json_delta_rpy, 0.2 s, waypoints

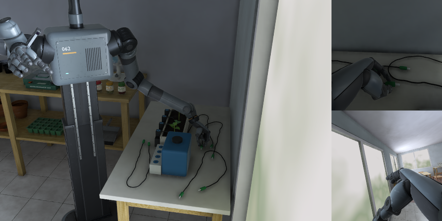R 505 -207 672, 72 51 -47, 69 -58 44, 96, tips 17 -13 122, 29 106 123, 6 107 125, -18 107 121. L 222 598 34, 46 -36 -81, -28 -93 26, 1, tips 16 -34 123, 25 -58 124, 6 -45 63, -14 -43 56. Base. Camera 1576 -243 997, -82 37 -43, 41 91 1

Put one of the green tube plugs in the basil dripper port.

{"right": {"position": {"x": -0.2, "y": 0.1, "z": 0.1}}, "left": {"position": {"x": -3.8, "y": 20.8, "z": 21.5}, "rotation": {"roll": 0.4, "pitch": 1.8, "yaw": -5.7}, "grip": 0.00, "thumb": {"thumb_x": 2.0, "thumb_y": -5.0, "thumb_z": -0.8}, "index": {"index_x": -1.0, "index_y": 5.6, "index_z": -1.9}, "middle": {"middle_x": 0.0, "middle_y": 0.5, "middle_z": 0.3}, "ring": {"ring_x": 0.1, "ring_y": 0.1, "ring_z": 0.3}}}
